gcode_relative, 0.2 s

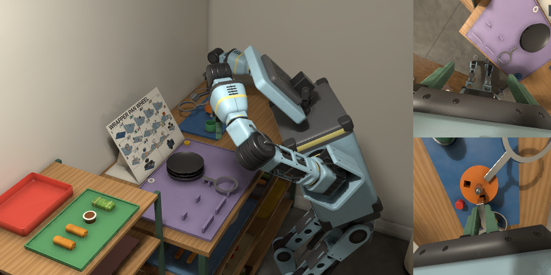R 353 -777 961, -1 0 -100, 87 -50 -1, 13. L 425 76 1266, 0 0 -100, 0 -100 0, 110. Base. Camera 573 1596 2193, -6 -84 -54, -100 7 0

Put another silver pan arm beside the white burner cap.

T1 G91 G1 X0.3 Y0.0 Z-3.7 A0.0 B0.0 C0.0 S0.2
